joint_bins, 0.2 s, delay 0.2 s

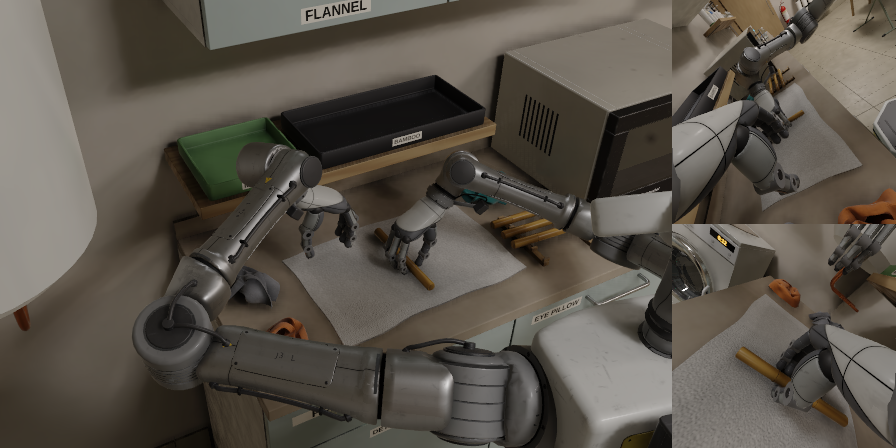R joints 69 17 -48 73 92 -76 -46, 653 111 22, -2 7 -100, -27 96 7, 27, tips 15 30 133, 25 73 135, 7 73 135, -11 73 131. L joints 53 82 -32 115 114 -72 -25, 562 313 183, 0 0 -100, -32 95 0, 60, tips 12 -13 134, 25 -89 135, 6 -89 135, -11 -89 131. Torso joints 661. Base. Camera -419 521 996, 78 -18 -61, -23 -97 -1

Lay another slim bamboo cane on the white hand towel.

131 129 130 131 130 125 132 68 128 128 128 128 128 128 128 128 128 128 128 128 128 128 128 128 128 128 128 147 128 128 128 128 128 128 128 128 128 128 128 128 128 128 128 128
